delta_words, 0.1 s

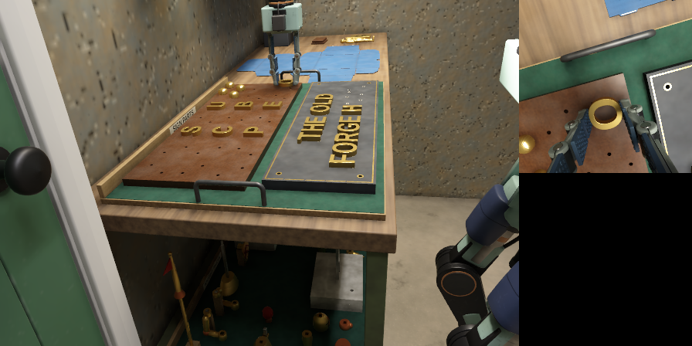R 44 296 1141, 0 100 0, 97 1 -26, 41. Base. Camera 1202, -4 46 89, 100 9 0

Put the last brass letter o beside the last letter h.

R right 7 up 20 near 10 close 13 B500500500
